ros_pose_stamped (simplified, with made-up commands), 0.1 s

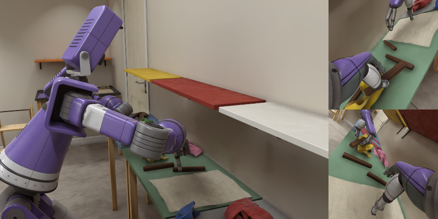R 489 -86 92, 23 11 -97, 43 88 21, 96, tips 15 -12 123, 21 106 124, 4 106 125, -13 107 122. L 400 166 68, 0 1 -100, -91 43 0, 14, tips 16 -31 124, 21 -60 126, 4 -59 125, -12 -57 122. Base. Camera 17 -1287 605, 31 93 -22, 95 -32 -2
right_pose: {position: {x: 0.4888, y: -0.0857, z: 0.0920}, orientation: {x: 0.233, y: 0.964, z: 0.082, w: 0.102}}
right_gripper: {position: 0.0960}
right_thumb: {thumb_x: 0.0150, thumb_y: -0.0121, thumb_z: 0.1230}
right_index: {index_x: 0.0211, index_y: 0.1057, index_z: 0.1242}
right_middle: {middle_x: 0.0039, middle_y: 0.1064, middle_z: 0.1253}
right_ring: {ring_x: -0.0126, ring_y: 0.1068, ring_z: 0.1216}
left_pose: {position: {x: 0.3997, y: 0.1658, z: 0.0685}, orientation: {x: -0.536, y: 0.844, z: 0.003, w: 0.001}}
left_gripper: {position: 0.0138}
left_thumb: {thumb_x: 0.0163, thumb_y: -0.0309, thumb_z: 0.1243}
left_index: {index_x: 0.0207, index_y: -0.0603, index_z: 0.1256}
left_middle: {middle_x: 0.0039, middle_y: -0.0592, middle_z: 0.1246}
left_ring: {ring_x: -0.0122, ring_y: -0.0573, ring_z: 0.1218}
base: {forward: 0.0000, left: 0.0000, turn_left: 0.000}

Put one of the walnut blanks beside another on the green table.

right_pose: {position: {x: 0.4888, y: -0.0857, z: 0.0919}, orientation: {x: 0.233, y: 0.964, z: 0.082, w: 0.102}}
right_thumb: {thumb_x: 0.0149, thumb_y: -0.0120, thumb_z: 0.1231}
right_index: {index_x: 0.0211, index_y: 0.1056, index_z: 0.1242}
right_middle: {middle_x: 0.0039, middle_y: 0.1063, middle_z: 0.1253}
right_ring: {ring_x: -0.0126, ring_y: 0.1067, ring_z: 0.1216}
left_pose: {position: {x: 0.4058, y: 0.1534, z: 0.0724}, orientation: {x: -0.463, y: 0.886, z: -0.001, w: -0.002}}
left_gripper: {position: 0.0001}
left_thumb: {thumb_x: 0.0153, thumb_y: -0.0479, thumb_z: 0.1183}
left_index: {index_x: 0.0202, index_y: -0.0499, index_z: 0.1217}
left_middle: {middle_x: 0.0041, middle_y: -0.0557, middle_z: 0.1234}
left_ring: {ring_x: -0.0121, ring_y: -0.0549, ring_z: 0.1208}
base: {forward: -0.0001, left: 0.0000, turn_left: 0.000}
